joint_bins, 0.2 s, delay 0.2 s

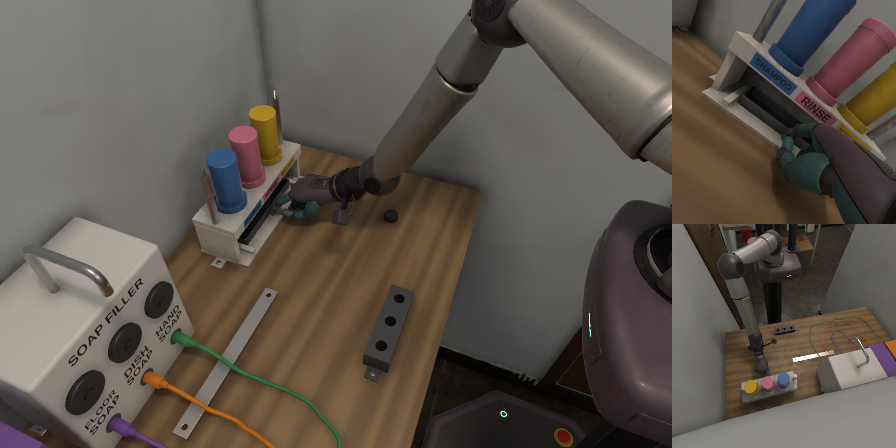R joints 36 81 17 81 -32 -27 -6, 651 -166 4, 26 0 -97, 97 1 26, 0, tips 33 79 95, 28 106 123, 5 40 64, -10 38 59, -22 37 55. Torso joints 820. Base. Camera 309 440 735, 27 -63 -73, -92 -39 0

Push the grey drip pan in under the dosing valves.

129 121 127 137 129 128 128 0 128 128 128 128 128 128 128 128 128 128 128 128 128 128 128 128 128 128 128
